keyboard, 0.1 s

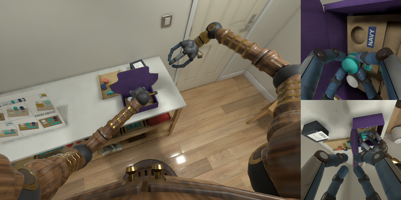R 144 620 667, -69 72 -7, -43 -49 -76, 26, tips 0 -23 179, 23 0 179, 0 23 179, -22 0 179. L -93 858 552, -17 81 56, 85 41 -32, 38, tips 0 29 178, 29 0 178, 0 -29 178, -29 1 178. Base. Camera 919, 0 86 52, 100 0 0

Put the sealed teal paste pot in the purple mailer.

L> a1 f2 w2 k3 l1 x16
